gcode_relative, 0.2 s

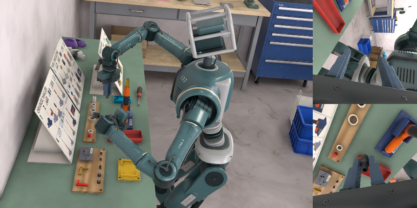R 476 -101 998, 0 0 -100, -60 -80 0, 17. L 336 173 1028, -32 -87 -37, -39 -23 89, 55. Base. Camera 168 1683 1961, 3 -87 -48, -99 -9 11

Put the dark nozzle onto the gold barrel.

T1 G91 G1 X-13.7 Y-21.0 Z23.6 A-0.1 B0.0 C7.9 S0.5
